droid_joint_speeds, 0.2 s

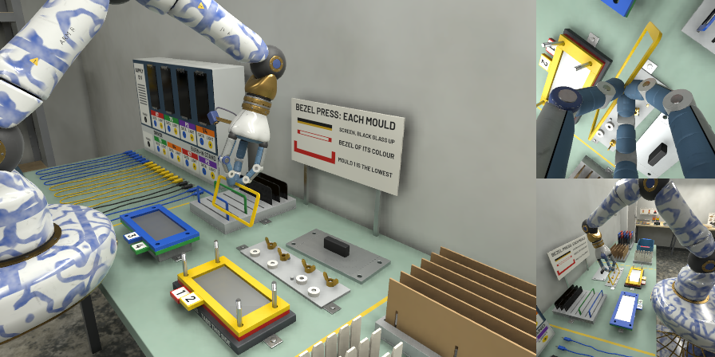R joints -8 38 -12 89 5 75 -11, 482 -14 163, -37 -3 -93, 92 9 -37, 0, tips 0 -10 146, 5 4 146, -6 4 146. Torso joints 573. Base. Camera 96 -732 473, 51 78 -35, 83 -55 -2

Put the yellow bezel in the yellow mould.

[0.24, 0.11, -0.22, 0.04, -0.13, 0.28, -0.41, 0.95, 0.000, 0.000, 0.000, 0.000, 0.000, 0.000, 0.000, 0.000, 0.000, -0.003, 0.000, 0.000, 0.00]
